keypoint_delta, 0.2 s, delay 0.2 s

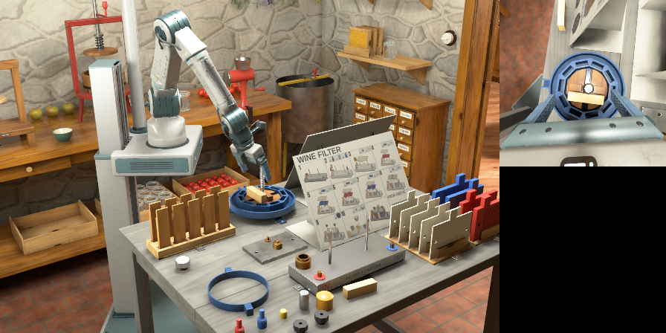R 3 744 1820, 28 92 27, 70 -1 -71, 106. Base. Camera 882, -1 37 93, 100 2 0

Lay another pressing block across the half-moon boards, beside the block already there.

R558457562415514436482516525 B500500500
